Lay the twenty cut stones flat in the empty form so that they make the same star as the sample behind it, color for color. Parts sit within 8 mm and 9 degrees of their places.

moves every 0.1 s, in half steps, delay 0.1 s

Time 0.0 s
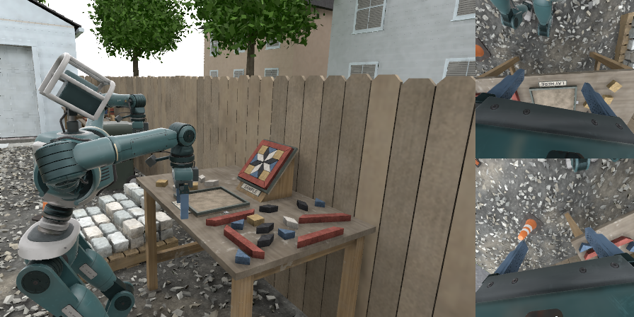C513 R466591461501600500473500596110e410546411 L393581605500600500473500596110e332530649

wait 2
L500500503498498499500
L502498507498496499500
L501496511498492496500
L502496517497490495500e481516505
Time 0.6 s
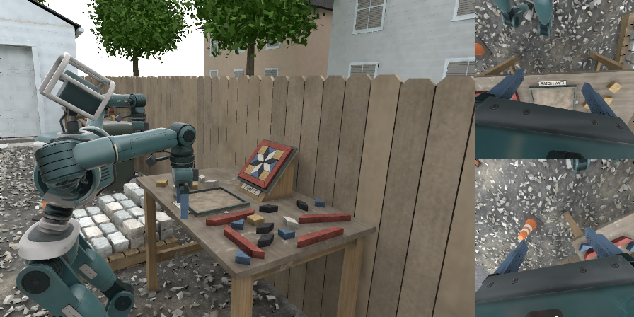C513 R466591461501600500473500596110e410546411 L393580606501600499470501595110e331532650

L504496521495488493500e477520507
L504496524494484492500e477526509
L504496527494482492500e477530512
L504496529492482491500e476538514
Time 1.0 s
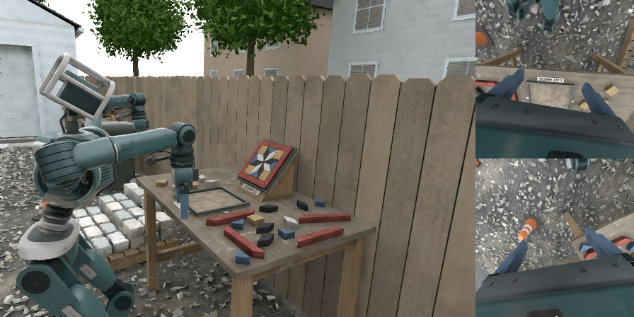C513 R466591461501600501473500596110e410546411 L394579611507600495460507591110e326538651

L505498532490482490500e477546515
L505500532489480488500e480550515
L507502532488480490500e485556519
L510506529486482491500e493556518
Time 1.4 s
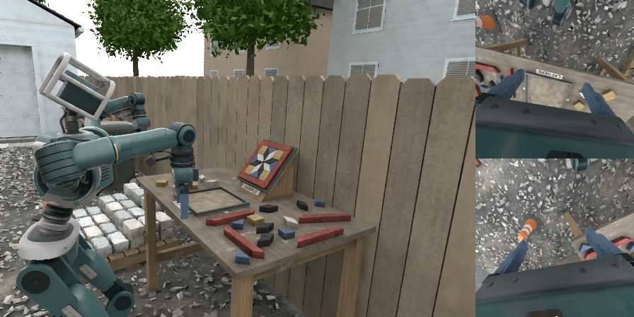C513 R466591461501600501473500596110e410546411 L395579618516598488449519584110e322549655

L513508526486482491500e499558517
L517510524486484491500
L522512518485486493500e518562520
L527514514487488494500e526558519
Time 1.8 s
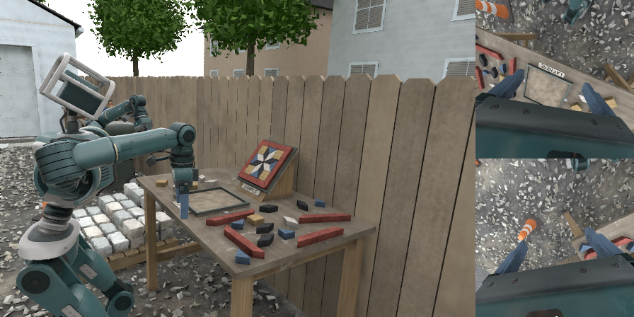C513 R466591461501600501473500596110e410546411 L399581622524595480441531575110e323562659

L532514508488490496500e536554519
L536514501491494498500
L539512496493496499500e557544516
Re499496502 L543510491e560530512
